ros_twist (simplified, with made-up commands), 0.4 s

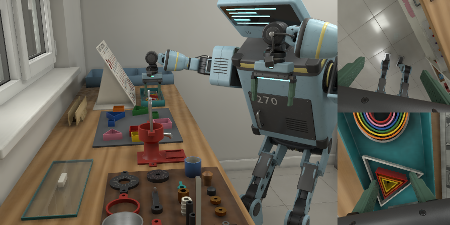R 38 -764 880, 1 0 -100, 71 -71 1, 60. L 421 99 1051, 0 0 -100, 0 -100 0, 110. Base. Camera 1476 542 1328, -74 -61 -28, -63 77 -2

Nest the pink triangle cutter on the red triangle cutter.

right_twist: {linear: {x: 0.018, y: 0.033, z: 0.070}, angular: {x: 0.00, y: 0.00, z: 0.01}}
right_gripper: {position: 0.067}
left_twist: {linear: {x: 0.000, y: 0.000, z: 0.000}, angular: {x: 0.00, y: 0.00, z: 0.00}}
left_gripper: {position: 0.110}
cmd_vel: {linear: {x: 0.000, y: 0.000}, angular: {z: 0.000}}
